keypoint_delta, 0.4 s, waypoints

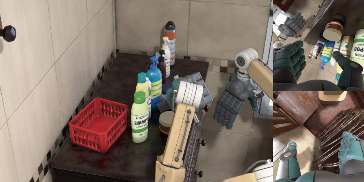R 440 1130 1634, 0 100 0, -86 0 -52, 156, tips 0 -96 181, 43 93 184, 14 93 184, -14 93 184, -43 93 184. L 155 880 1370, 1 57 82, -91 35 -23, 102, tips 0 65 180, 43 -62 184, 14 -62 184, -14 -62 184, -43 -62 184. Camera 2237, 0 53 85, 100 1 0

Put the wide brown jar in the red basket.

R500500500500500500500500500 L479545508476532440466538499t500500500i500499500m500499500r500499500l500499500
